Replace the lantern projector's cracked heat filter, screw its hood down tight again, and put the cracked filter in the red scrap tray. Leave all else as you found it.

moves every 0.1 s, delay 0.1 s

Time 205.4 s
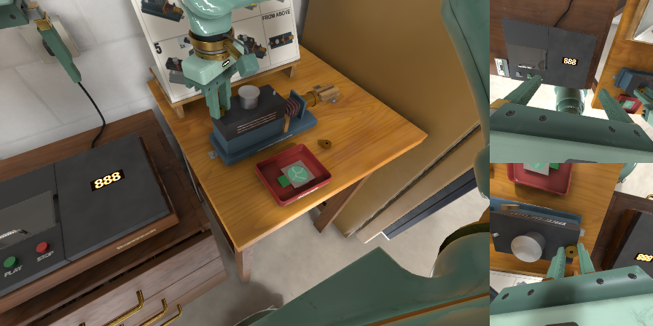C554 R485583346501600501426501432023e554514334 L421552322500600499589500545110e391514259

R500501499500556500500
R500501499500556500500
R500501499500557500500
R500501499500553501500e498493497
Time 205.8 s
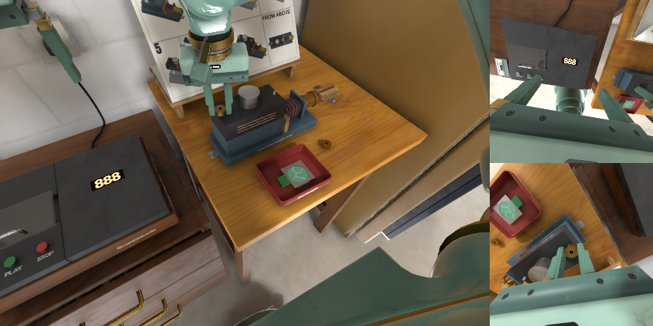C554 R485583346501600501400501510023e551506331 L421552322500600499589500545110e391514259

R500501499500533501500
hold
R500501499500501500500
hold
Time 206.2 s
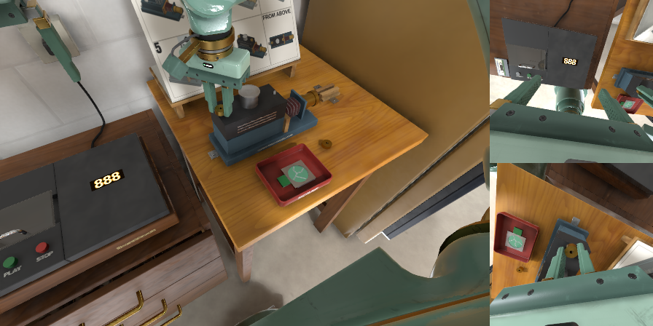C554 R485582346501600501408501539023e552505331 L421552321500600499589500545110e391514258

R500499500500500500500
hold
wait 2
R500500499500476500514
R500500499500452500511
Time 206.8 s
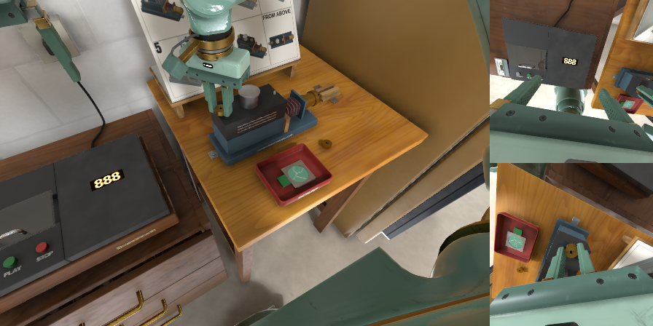C554 R485582346501600500404501527035e552506331 L421552321500600499589500545110e391514258

R500501499500443500500
R500500500500445500500
R500500500500444500500
R500500499500443500500
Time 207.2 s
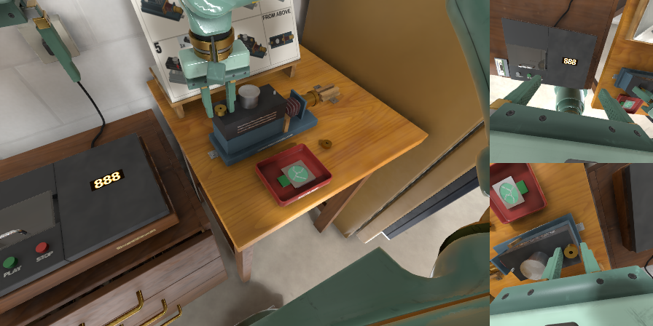C554 R485582346500600500416500446034e555515334 L421552321500600499589500545110e391514258

R501500499500444499500
R501499499500445499500
R500499500500444500500
R500500500500444500500
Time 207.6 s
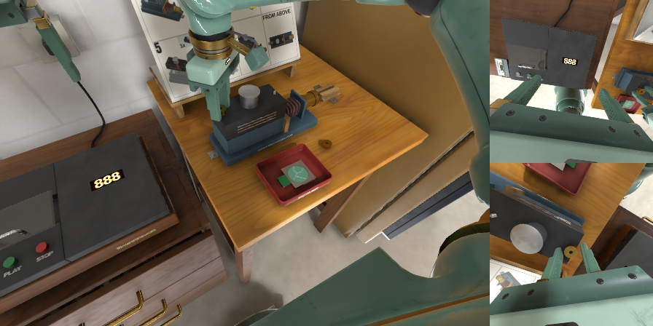C554 R485582346501600500484500401034e556522336 L421552321500600499589500545110e391514258

R500500499500444500500
R500500499500443500500
R500500499500444500500
R500500500501445500500
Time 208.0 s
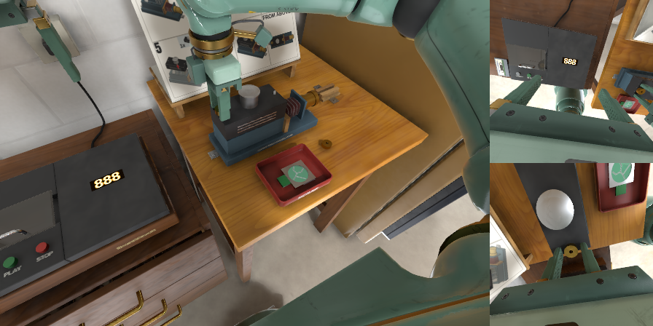C554 R485582346501600500563499422034e556530337 L421552321500600499589500545110e391514258

R501500500501444500500
R501500499500443500500
R500500499500444500500
R500500499500444500500
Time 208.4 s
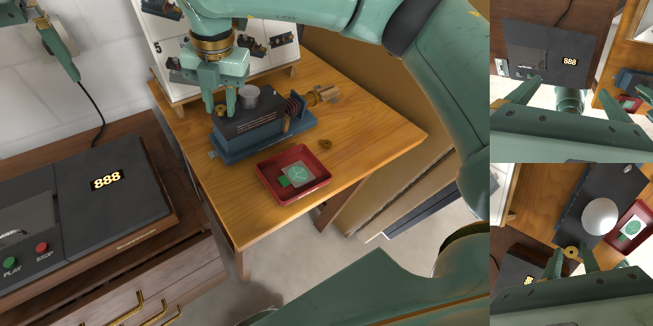C554 R485582346501600500600499495034e556537337 L421552321500600499589500545110e391514258

R500499499500444500500
R500499499500444500500
R500500499500444500500
R501500500500444500500
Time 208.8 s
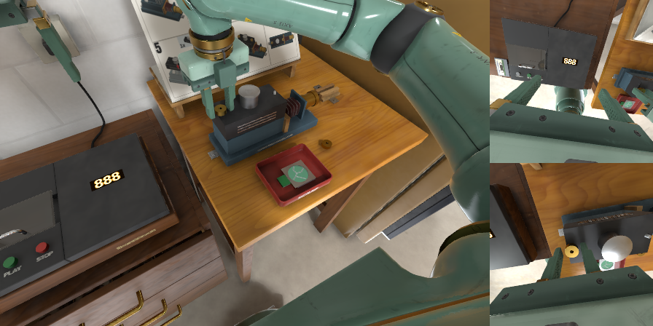C554 R485582346501600500571499570034e554544337 L421552321500600499589500545110e391514258

R501500500500443500500
R500500499500443500500
R500500499500444500500e496511498
R500499500501448500466
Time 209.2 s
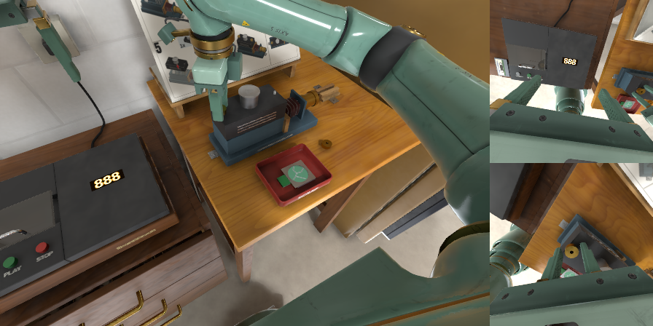C554 R485583346501600500495500600034e552550336 L421552321500600499589500545110e391514258

R500499499500468500500
R500500499500493500500
R500500499500523500500
R500500499500545500500
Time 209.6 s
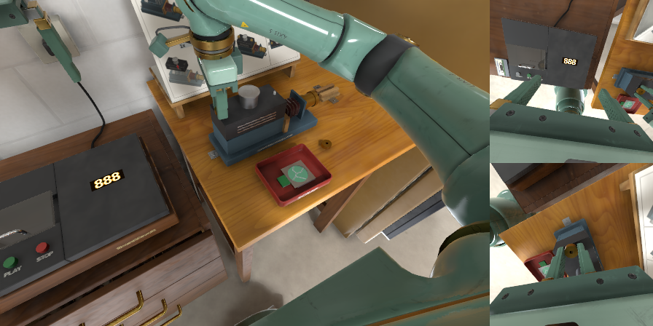C554 R485583346501600501481500598023e552550336 L421552321500600499589500545110e391514259

R500500499500554500500
R500500499500556500500
R500500499500557500500
R500500499500556500500
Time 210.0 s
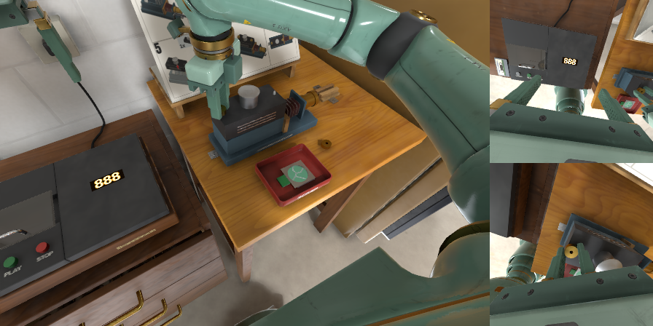C554 R485583346501600501559499581023e554542337 L421552321500600499589500545110e391514259

R500500499500555500500
R500500499500556500500
R500500499500556500500
R500500499500557500500
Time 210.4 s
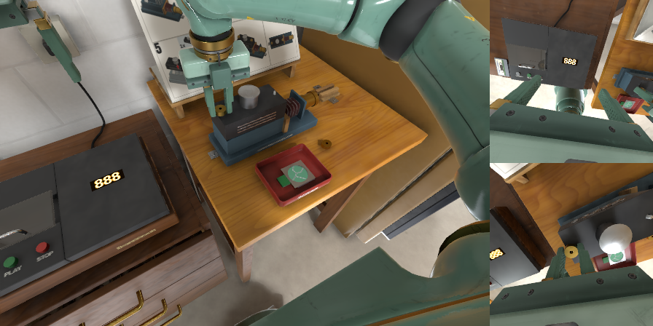C554 R485583346501600501599499510023e556535337 L421552321500600499589500545110e391514259

R500500499500556500500
R500500499500556500500
R500500499500556500500
R500500499500553500500
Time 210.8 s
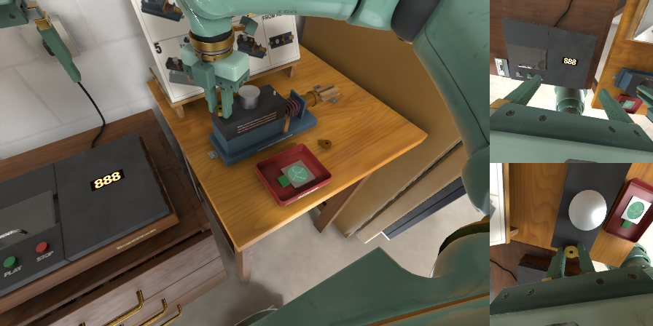C554 R485583346501600501575500433023e556528337 L421552321500600499589500545110e391514259

R500500500500541500500
R500500500500528500500
R501500500500520500500
R501500500500519500500
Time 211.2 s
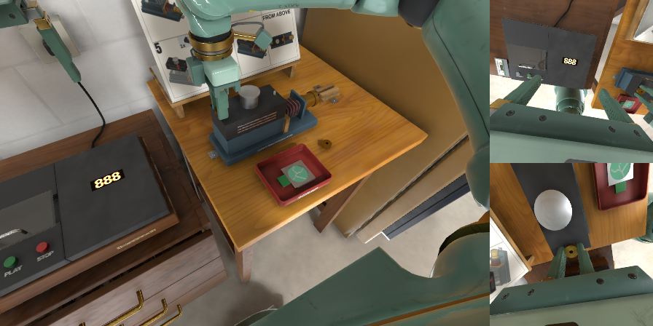C554 R485583346501600501536500407022e556524336 L421552321500600499589500545110e391514259

R501500499500519500500
R501500499500519500500
R501499500500498500500
hold
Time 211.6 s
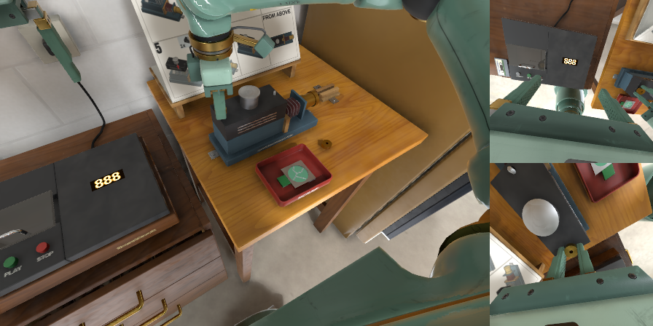C554 R485583346501600501520500402022e556522336 L421552321500600499589500545110e391514258

hold
hold
hold
R501499500500523500500
R501500500500546500500
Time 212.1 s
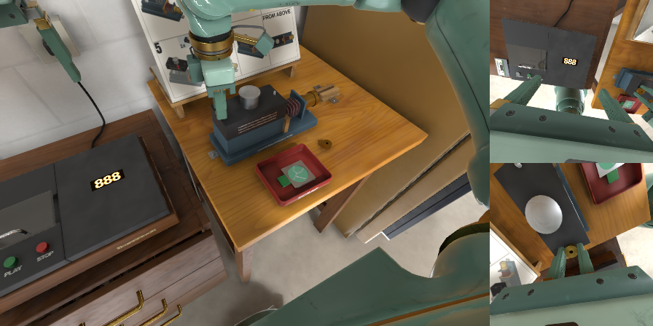C554 R485583346501600501511501401022e555522336 L421552321500600499589500545110e391514258

R501500499500556500500
R501500499500556500500
R501500499500556500500
R501500499500557500500
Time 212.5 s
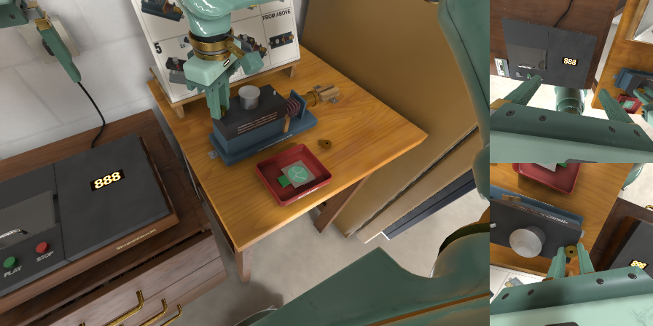C554 R485583346501600500434501425022e554515334 L421552321500600499589500545110e391514258

R501500499500556500500
R500500498501557500500
R500500498501557500500
R500500498500553501500e496490496
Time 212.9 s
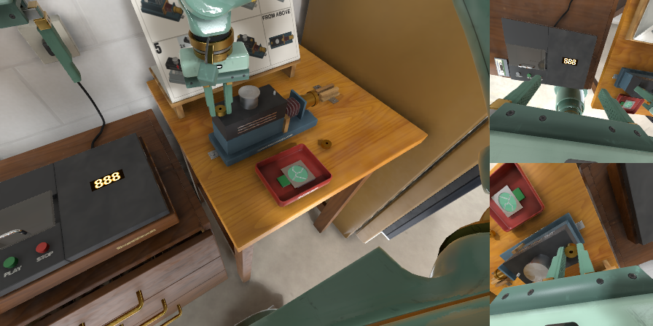C554 R485583346501600501400501498022e552507331 L421552321500600499589501545110e391514258

R500500498500534501500
R500500498500513500500
hold
hold
